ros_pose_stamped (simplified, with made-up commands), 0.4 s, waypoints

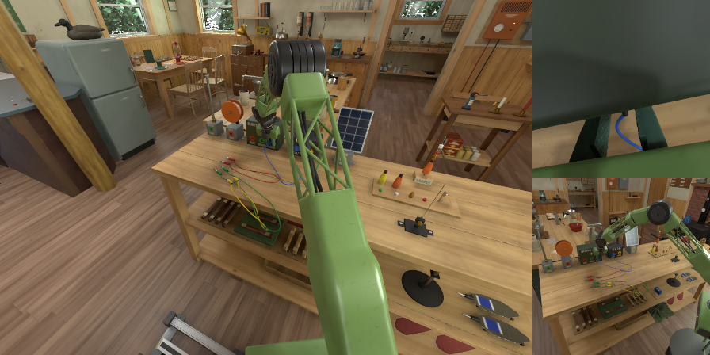R 1054 60 917, 32 -19 -93, -51 -86 0, 26. Base. Head -6 38. Camera 26 186 1502, 78 -8 -62, -10 -100 0
pose: {position: {x: 1.0537, y: 0.0604, z: 0.9172}, orientation: {x: 0.947, y: -0.258, z: 0.184, w: 0.048}}
gripper: {position: 0.0261}
base: {forward: 0.0000, left: 0.0000, turn_left: 0.000}
head: {pan: -0.096, tilt: 0.667}

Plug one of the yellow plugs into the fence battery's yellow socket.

pose: {position: {x: 1.0265, y: 0.0781, z: 0.9517}, orientation: {x: 0.947, y: -0.259, z: 0.184, w: 0.049}}
base: {forward: 0.0000, left: 0.0001, turn_left: 0.000}
